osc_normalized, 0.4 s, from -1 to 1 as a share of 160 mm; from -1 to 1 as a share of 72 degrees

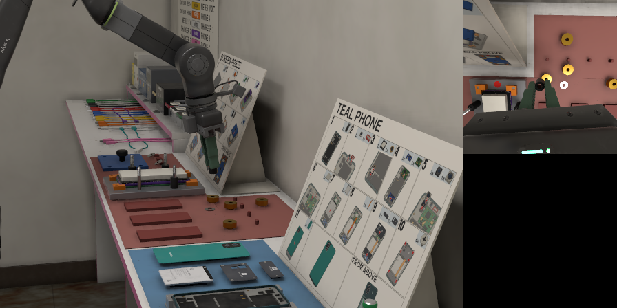R 626 -78 89, 18 2 -98, 9 -100 0, 17. Base. Camera 206 -1673 498, 27 93 -23, 96 -28 1

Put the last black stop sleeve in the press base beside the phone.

[-0.526, 0.197, 0.097, 0.000, 0.000, 0.000, 1.00, 0.000, 0.000, 0.000]
